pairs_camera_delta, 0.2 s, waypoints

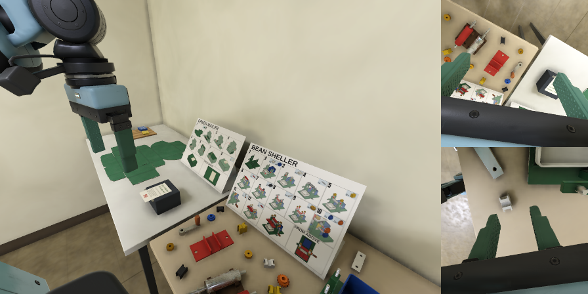R 220 415 213, 0 91 41, 62 -32 72, 40. L -197 13 333, 0 91 42, -80 -25 54, 110. Base. Head 37 25. Camera 1382, 0 -91 -42

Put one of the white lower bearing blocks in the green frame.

R: position x=+1 y=+40 z=-8 rotation rx=+0.0 ry=-1.8 rz=-0.8 grip=+3 | L: position x=+0 y=+0 z=+0 rotation rx=+0.0 ry=+0.0 rz=+0.0 | base forward=+0 left=+0 turn_left=+0.0
